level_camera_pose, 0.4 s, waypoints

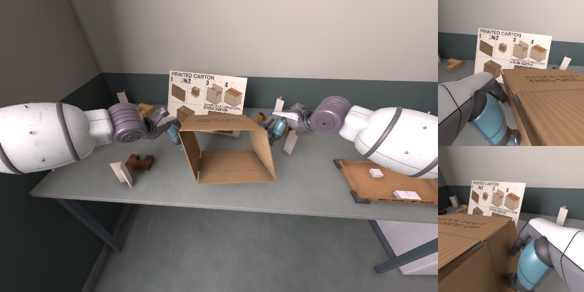R 168 452 533, -56 83 -5, -4 3 100, 20, tips 12 30 151, 22 88 154, 9 54 83. L -121 457 513, 57 82 3, 15 -7 -99, 34, tips 21 -20 154, 21 -96 155, 9 -54 92. Base. Head -7 43. Camera 1419, 0 68 73, 100 0 0
R542613383444583495496503600020t500500500i500500500m500500500 L470614378557582503515493401034t500500500i500500500m500500500 B500500500 E500500

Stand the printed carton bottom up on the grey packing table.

R541607382445578469494533594030t509493502i499506501m500500503 L472607376559578479516463408035t512501500i501501500
